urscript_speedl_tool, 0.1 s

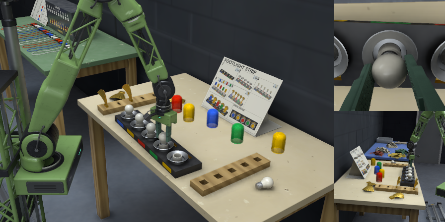R -13 879 1510, 0 100 0, -74 0 67, 43. Base. Camera 959, 0 44 90, 100 0 0

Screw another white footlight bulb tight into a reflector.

speedl(in_tool([0.001, -0.001, 0.000, -0.07, -0.05, 1.60]), a=5)
rq_move(152)
set_base([0.000, 0.000, 0.00])
